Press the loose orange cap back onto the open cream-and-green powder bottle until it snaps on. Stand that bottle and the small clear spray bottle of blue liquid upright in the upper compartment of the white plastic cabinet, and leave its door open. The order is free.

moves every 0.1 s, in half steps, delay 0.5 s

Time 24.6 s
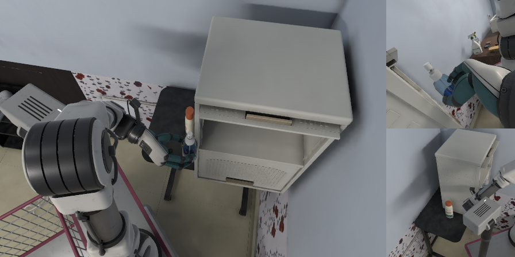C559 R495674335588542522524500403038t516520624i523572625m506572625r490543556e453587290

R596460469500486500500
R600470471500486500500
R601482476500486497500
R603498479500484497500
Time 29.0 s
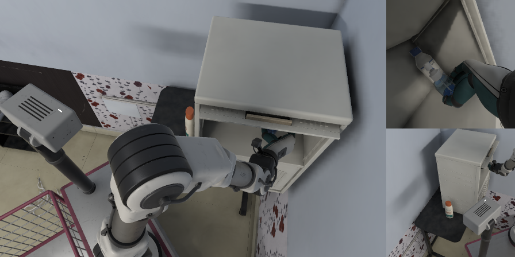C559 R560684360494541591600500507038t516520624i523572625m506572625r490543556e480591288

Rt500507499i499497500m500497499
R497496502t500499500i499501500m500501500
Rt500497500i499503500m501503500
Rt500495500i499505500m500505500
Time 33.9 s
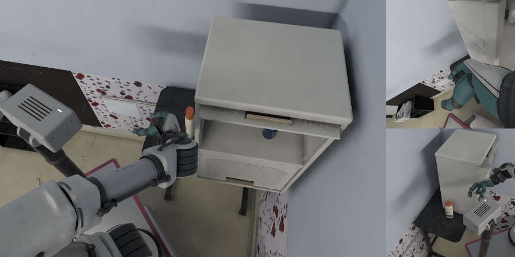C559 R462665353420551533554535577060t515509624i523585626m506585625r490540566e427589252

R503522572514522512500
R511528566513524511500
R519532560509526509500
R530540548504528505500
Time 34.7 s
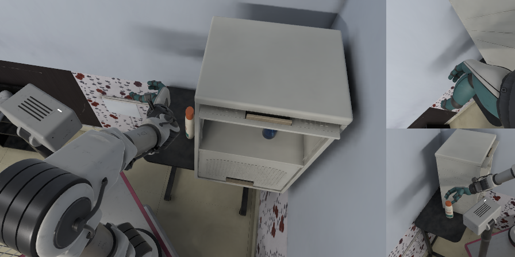C559 R457672388425532559566529569060t515509624i523585626m506585625r490540566e448585271

R534548522495530496500
R531544519496532495500
R531544515496534495500
R530544510498536494500
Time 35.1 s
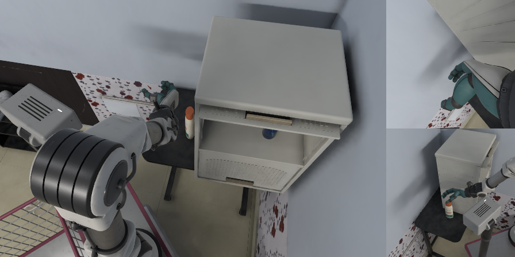C559 R464681396437530571577530556060t515509624i523585626m506585625r490540566e458586284

R525540504497536492500
R521538495497536492500
R515538487497538492500
R511538477496538491500
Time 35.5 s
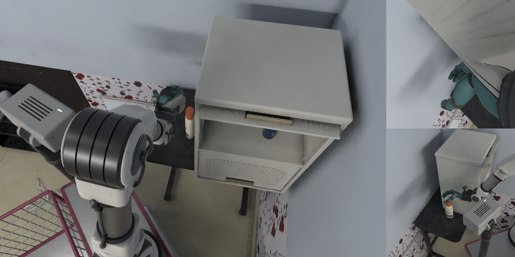C559 R473692401456535583589529535060t515509624i523585626m506585625r490540566e464589295

R506540468495538489500
R502548462495536486500
R499558458494536485500
R499574461495534484500
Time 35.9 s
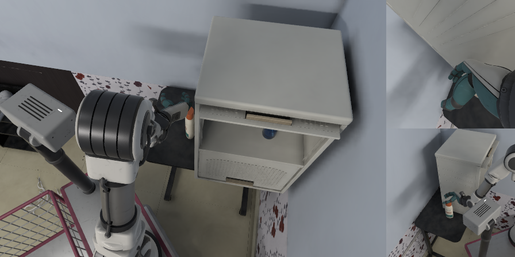C559 R480702402480538590596525511060t515509624i523585626m506585625r490540566e464593307

R498586464498532484500
R500592466498530484500
R499584468499526486500
R498566477499520488500
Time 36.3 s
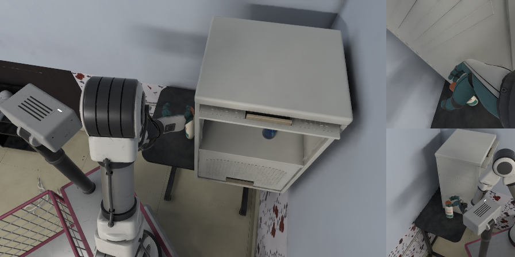C559 R482712395508542590597516484060t515509624i523585626m506585625r490540566e461598319

R499540486498512494500
R500516493500506497500
hold
R497498500500500500500
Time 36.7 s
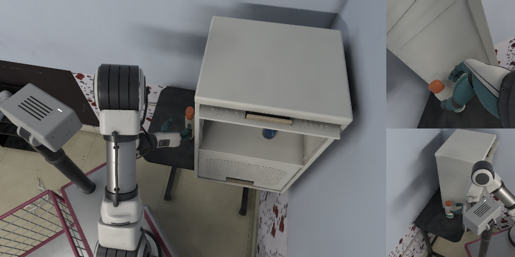C559 R483730387533542585592504462060t515509624i523585626m506585625r490540566e457615342

hold
hold
hold
hold
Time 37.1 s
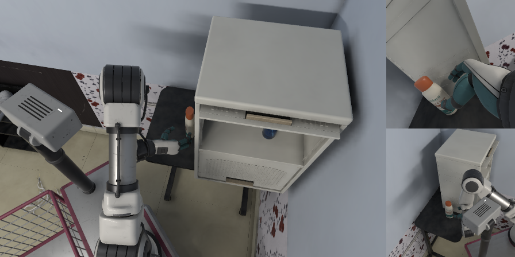C559 R484738385541541582589500455060t515509624i523585626m506585625r490540566e454627353

hold
R502498496
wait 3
R508512514t500503500i500499500m500499500
R517526530t500509500i500496500m500496500r500500498
R522534541t500504500i500499500m500498500r500499500
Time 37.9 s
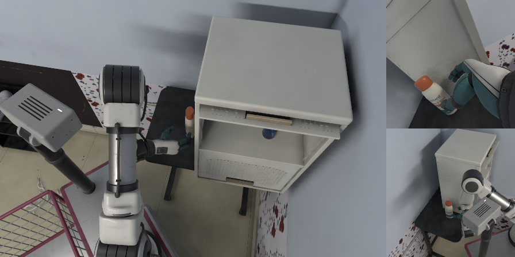C559 R484738385541541582589500455060t515509624i523585626m506585625r490540566e454627353

R522534543t500499500r500500501
R521532539m500501500r500500501
R519528536
R516522533
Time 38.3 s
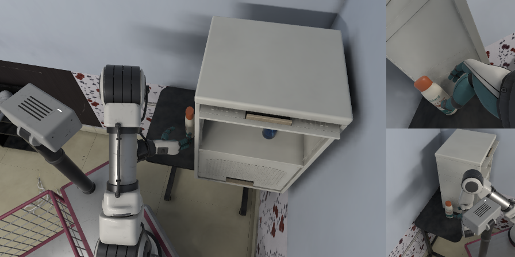C559 R484739385541541582589500455060t515510624i523584626m506584625r490540566e455628354

R512516526
R507508512
hold
hold
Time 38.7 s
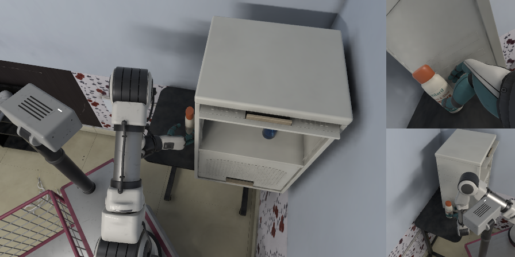C559 R489747394541541582589500455056t515512624i523583626m506582625r490540566e458636359

hold
hold
Rt500505500i500495500m500495500
hold
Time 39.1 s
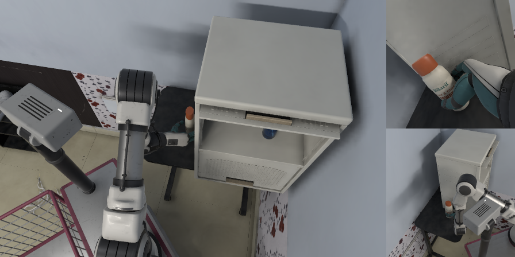C559 R492751400541541582589500455057t515511624i523583626m506583625r490540566e459640361

Rt500505500m500495500
Rt500504500i500495500m500495500
Rt500504500i500495500m500495500
Rt500504500i500495500m500495500
Rt500504500i500494500m500495500
Rt500501500i500494500m499500500
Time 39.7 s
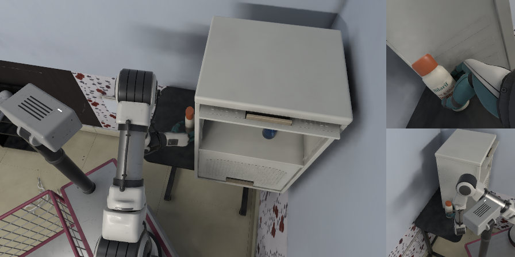C559 R492751400541541582589500455049t515515624i523579626m506579625r490540566e459640361

Rt500499500i500494500m500501500
Rt500510498i500496499m500496499r500500499
Rt501521496i499493498m500490498r500500497
Rt502529492i499489497m500487496
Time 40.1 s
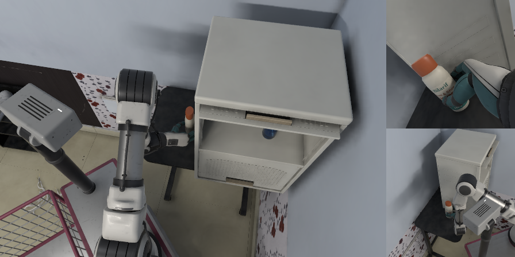C559 R492751400541541582589500455041t515518624i523574626m506574625r490540566e459640361

R500486500t502526493i499488497r500500497
R497464500500498500500t502527493i499486497m500487496r500500497
R494442502500490500500t503526493i499486496
R490430507500480500500m499487496r500500497
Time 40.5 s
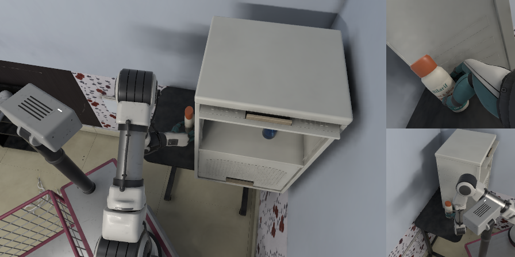C559 R492751400541541582589500455038t515519624i524571626m506572625r490540565e459640361

R489424508500470500500r500501497
R485424511502464499500
R485426511502462499500r500501497
R485426513500460500500
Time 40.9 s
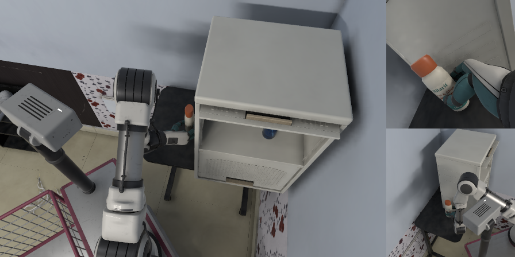C559 R492746400540541582590500456035t515521624i524570626m507571625r490540561e459637360

R485422511500460500500
R483424507500462500500r500501499
R484424505500462500500
R482424503503460500500
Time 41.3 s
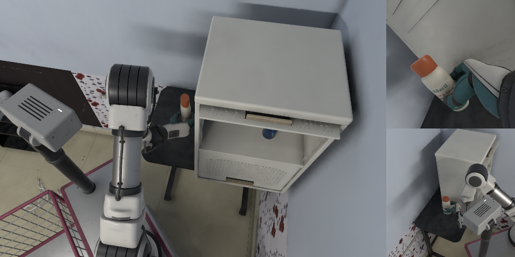C559 R489732403521541589597500477034t515521624i524570625m506571625r490541558e460622349

R479422498503460500500
R476420495500460500500
R471422491500460500500
R465422486500460500500
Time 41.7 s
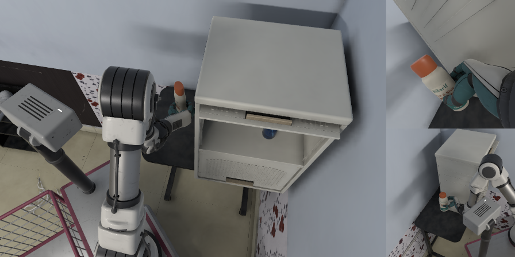C559 R484716405495541591600500506034t515521624i524570625m506571625r490542556e464608334

R457424482500462500500
R451424477500462500500t504527492r500501500
R442424471502460499500
R438428466502460499500
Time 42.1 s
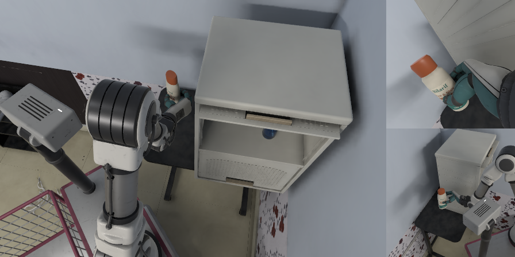C559 R479700405469541586594500534034t515521624i524570625m506571625r490543556e466597315

R432426458501460502500
R432426451501462502500
R433430442500462500500
R439434433500462500500
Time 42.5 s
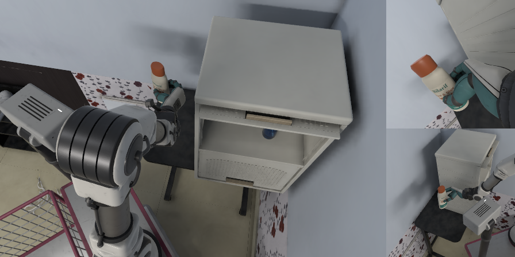C559 R469685400446541574581500559034t515521624i524570625m506570625r490543556e463589295

R449440423500460500500
R459448413498460501500
R476458406500460503500
R496468399501460502500
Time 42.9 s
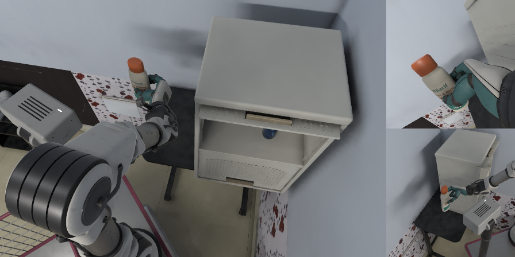C559 R455670390428541556561499579034t516521624i524570625m506570625r490543556e454585278

R519480397500464500500
R537492401498468501500
R553504407500476503500
R567516416500484503500
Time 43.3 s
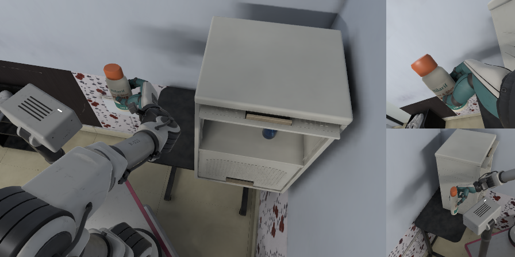C559 R445659373416541535538499593034t516521624i524570625m506570625r490543556e444585262

R576528425
R578538438500498500500
R584548446500506500500
R587552454501512502500
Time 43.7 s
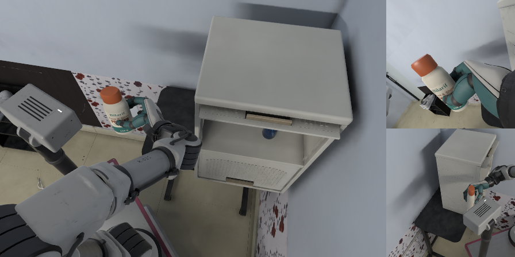C559 R450657351410542514515500599034t516521624i524570625m506570625r490543556e440586256

R589550460501518502500
R594546463500524500500
R595534470500532500500
R594522476500536500500
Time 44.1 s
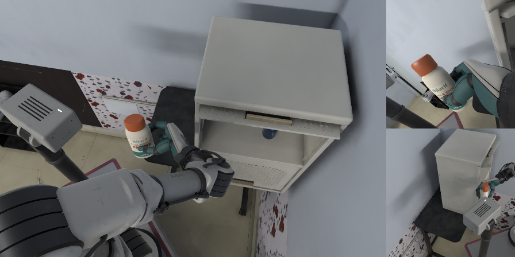C559 R466664336410541511512500599034t516521624i524570625m506570625r490543556e447585263

R586506489500538500500
R581496505500540500500
R570490528500538500500
R565490552500540500500
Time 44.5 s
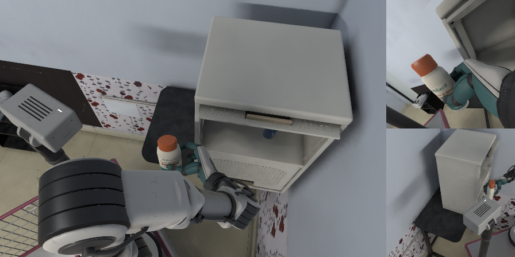C559 R486675327412541525528500596034t516521624i524570625m506570625r490543556e462586272

R559490571500538500500
R557492585502538499500
R553494593502536499500
R550494595500534500500
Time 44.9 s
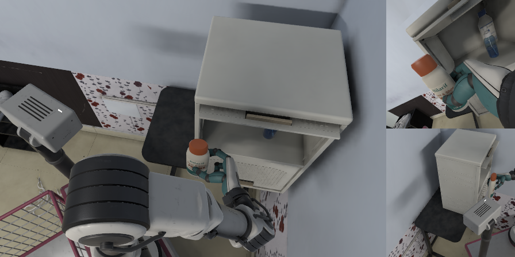C559 R505676327422540549553500585034t516521624i524570625m506570625r490543556e469587274

R543498585500530500500
R530506565500524500500
R519514543502516499500
R507520522502508499500
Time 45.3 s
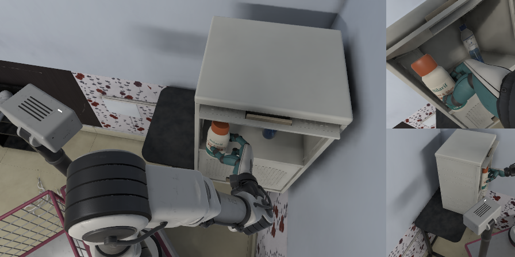C559 R518675343438540567573500568034t516521624i524570625m506570625r490543556e468587276

R500516510
R498508504500502500500
hold
R497498500
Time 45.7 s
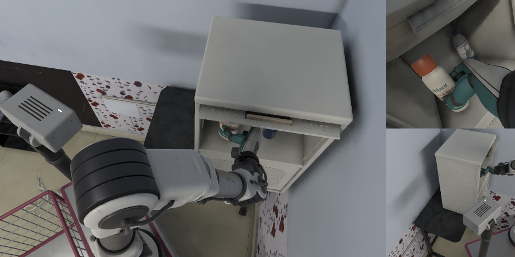C559 R528677358451541577585500553034t516521624i524570625m506570625r490543556e470587280

Rt501527492i498487497
Rt500514497i499493499m500494498
Rt501500500i501500500m500499500
R497496500t500498500i500502500m500502500
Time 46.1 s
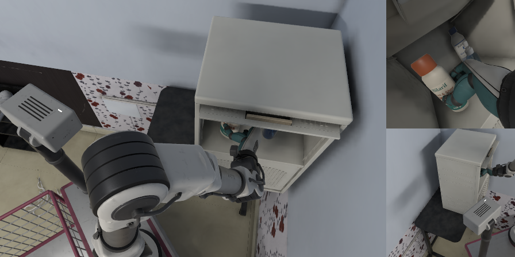C559 R529680360453540579586500551034t517521624i524570625m506570625r490543556e473588283

Rt500496500i500504500m500504500
R501494492t500492500i499511500m500511500r500499502
R512494476t499478499i500522500m500522500r500499505
R519492459t499481500i500520500m500520500r500499505
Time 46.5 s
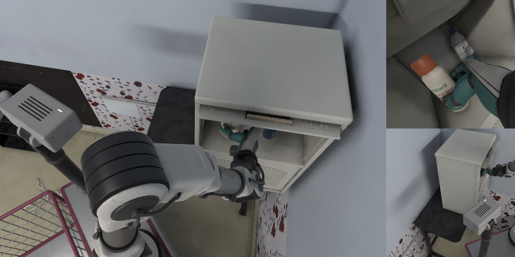C559 R529680360454540579586500551035t517520624i524570625m506571625r490543556e473588283

R522492449t499488500r500499505e506502498
R522490439r500499505
R523490433r500499504
R522488425t500501500r500499503
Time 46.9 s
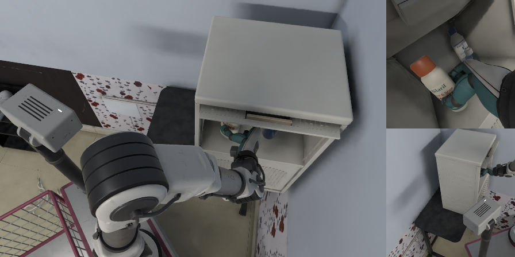C559 R529679359454540579586500551049t517514625i524578626m507578625r490543557e472588283

R517488421
R511488430r500499501
R506490451
R503494473
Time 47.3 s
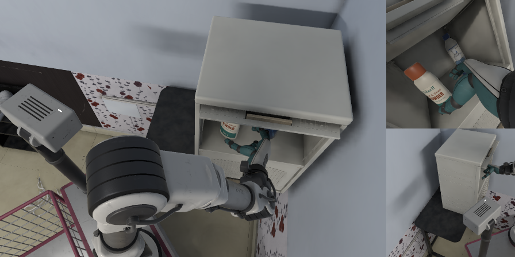C559 R534678348454540579586500551082t515498625i524595626m507595625r490541564e473588282

hold
hold
hold
hold
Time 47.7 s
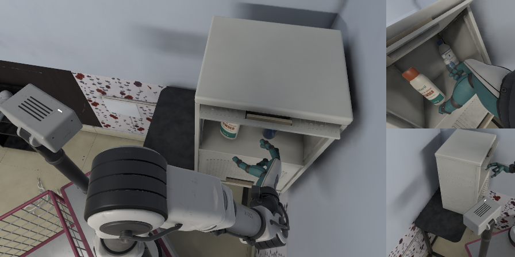C559 R538676332454540579586500551081t515499625i524595625m507595625r490540566e474588278

hold
R496496501
R494496502
hold
R497498502
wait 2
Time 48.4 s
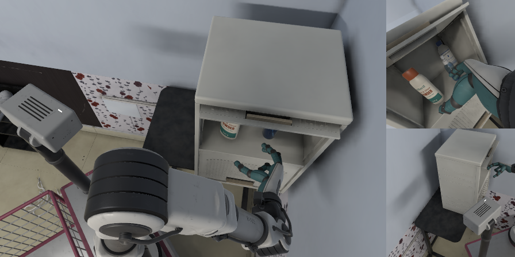C559 R539676330454540579586500551081t515499625i524595625m507595625r490540566e475588277

hold
hold
hold
hold
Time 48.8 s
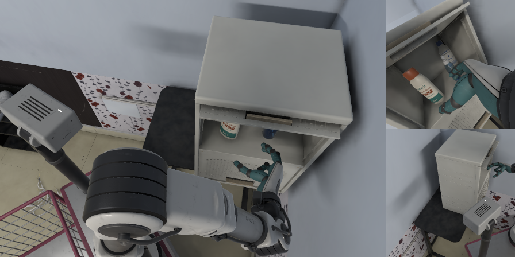C559 R538676330454540579586500551081t515499625i524595625m507595625r490540566e475588277

hold
hold
hold
hold
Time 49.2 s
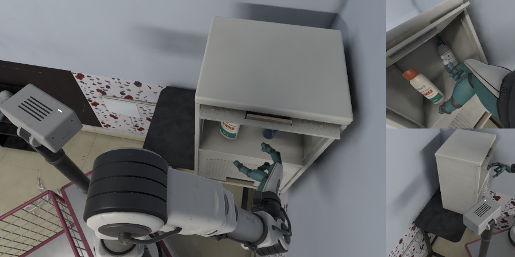C559 R538676330454540579586500551081t515499625i524595625m507595625r490540566e475588277

hold
hold
hold
hold
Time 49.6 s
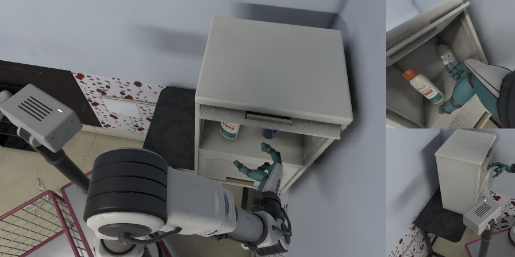C559 R538676330454540579586500551081t515499625i524595625m507595625r490540566e475588277

done
